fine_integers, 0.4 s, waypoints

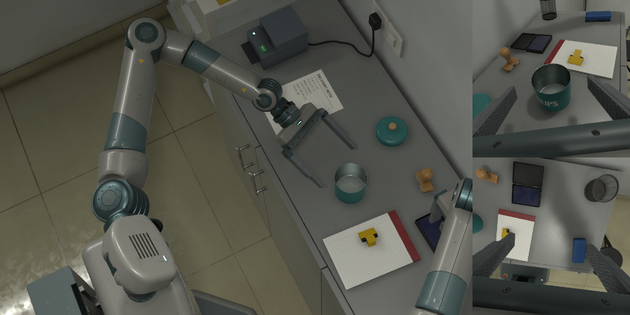R 697 -190 300, 0 0 -100, 0 -100 0, 128. L 612 177 104, 36 -77 -53, -91 -42 0, 128. Camera 200 -524 1864, 10 43 -90, 90 -42 -11
69670,-18981,29975,31403,-22,-34,12800,61210,17684,10370,19958,-12711,11081,12765

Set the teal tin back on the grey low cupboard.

69712,-18998,29947,31408,-21,-19,12800,60595,19053,13459,19949,-12731,11031,12765
